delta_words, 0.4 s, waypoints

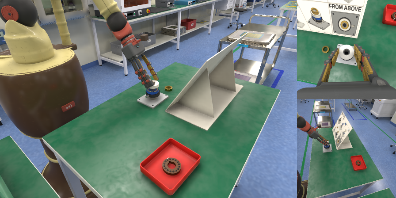R 2 381 737, 49 83 -26, -47 0 -88, 55. Camera 486, -2 55 84, 100 3 0

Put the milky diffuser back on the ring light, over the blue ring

R down 11 tipaway 0 close 10
